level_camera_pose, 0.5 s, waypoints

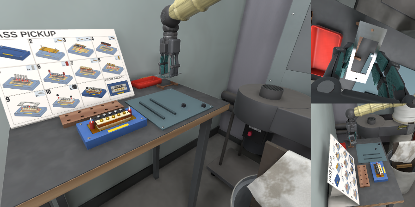R 63 199 748, 0 100 0, 69 0 -72, 51. Camera 274, 0 44 90, 100 -1 0
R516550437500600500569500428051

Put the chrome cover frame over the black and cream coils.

R503546412500600500570500429042
